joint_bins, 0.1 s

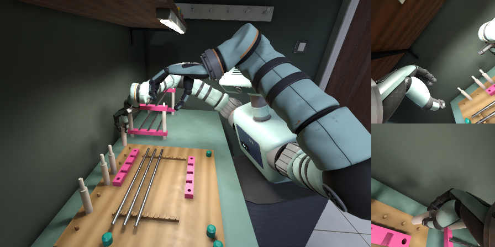R joints 138 53 -103 80 112 -96 117, 702 -166 145, 0 1 -100, 83 -55 0, 16, tips 12 20 105, 17 49 106, 3 50 105. L joints 143 83 -63 111 115 -101 86, 537 171 385, 41 -8 -91, -89 16 -42, 43, tips 9 -11 104, 18 -67 106, 4 -67 105. Torso joints 72. Base. Camera 576 566 512, -20 -88 -42, -98 20 4

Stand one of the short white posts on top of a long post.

134 136 128 127 132 128 113 4 128 128 128 128 128 128 128 128 128 128 128 128 128 128 128 128 137 128 128 128 128 128 128 128 128 128 128 128 128 128
